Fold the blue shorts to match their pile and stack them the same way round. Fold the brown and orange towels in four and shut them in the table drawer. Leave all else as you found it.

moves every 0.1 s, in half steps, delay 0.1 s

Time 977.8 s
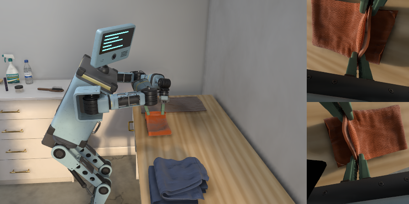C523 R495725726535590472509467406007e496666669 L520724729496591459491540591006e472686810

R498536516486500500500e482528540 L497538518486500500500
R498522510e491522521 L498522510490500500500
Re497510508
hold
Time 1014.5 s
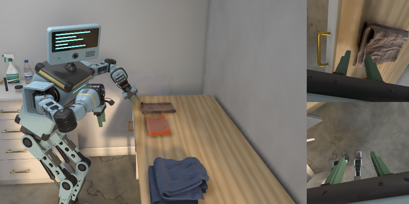C523 R428706656510599502489503401059e396665584 L473723779552585506585448509034e415669846

L500500500
hold
hold
hold
L504500501 B500499501
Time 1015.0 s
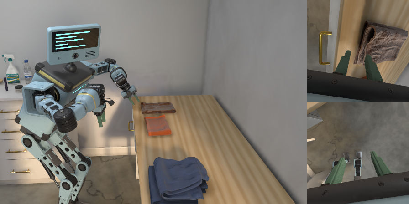C523 R428706656510599502489503401059e396665584 L473723779552585506585448509034e416669846

L506500499500502500500 B499498502
L508500499 B498497503
L508500499 B498496503
L510500502 B498495504
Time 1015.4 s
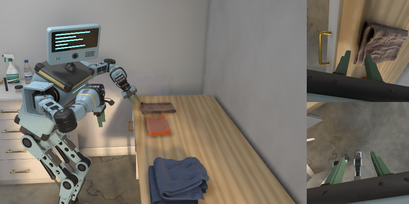C523 R427706655510599502490503401059e396665583 L473723779552585506585448509034e414669846

L512500500500502500500 B497495505
L514500500500504500500 B496494505
L516500500 B496493506
L516500500500502500500 B496493506
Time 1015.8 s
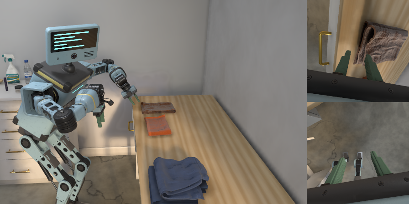C523 R426706655510599502492503400059e396665582 L473723779552585506585448509034e411669844

L518500499500504500500 B495492507
L522500501 B495491508
L522500501500504500500 B495490509
L524500502 B494490509
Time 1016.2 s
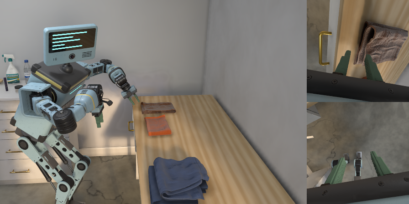C523 R425706653510599502494503400059e396665580 L473723779552585506585448509034e406670842

L526500500500504500500 B494489509
L526500500 B494489510
L526500500500504498500e509494497 B493488510
L528500502500504500500 B493488511
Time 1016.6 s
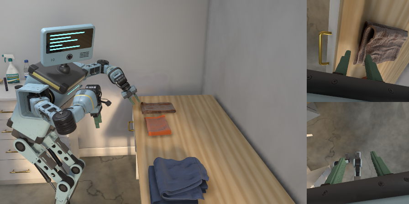C523 R423706652510599502497503400059e396665577 L473723779552585506585448509034e401669838

L530498503500504500500 B493487511
L532500501500506500500 B493487512
L533500499 B492486512
L532500501500504500500 B492486512
